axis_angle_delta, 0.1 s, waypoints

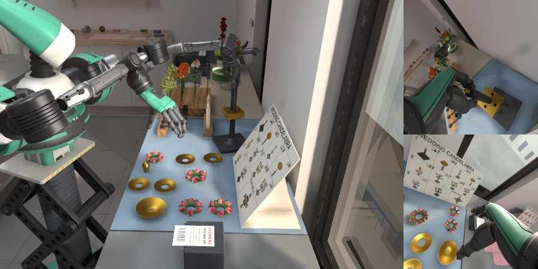R 428 48 293, 0 0 -100, 100 0 0, 96, tips 15 -12 123, 21 106 124, 4 106 125, -13 107 122, -28 104 102. L 526 529 297, 0 3 -100, 11 -99 -3, 18, tips 15 -30 124, 24 -63 125, 6 -63 124, -10 -40 63, -21 -39 57. Base. Camera 835 -762 743, -30 84 -46, 94 34 1

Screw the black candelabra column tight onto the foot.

right position: 0.0 0.0 0.0; rotation: -0.12 -0.95 -0.27 0.1
left position: -0.1 0.4 0.1; rotation: 0.01 -0.01 -1.00 37.0; gripper: 0.4; thumb: 0.2 -1.7 -0.5; index: -0.2 1.0 -0.3; middle: 0.0 0.6 -0.3; ring: 0.0 0.0 -0.4; little: 0.0 0.0 -0.2
base: 0.0 0.0 0.0
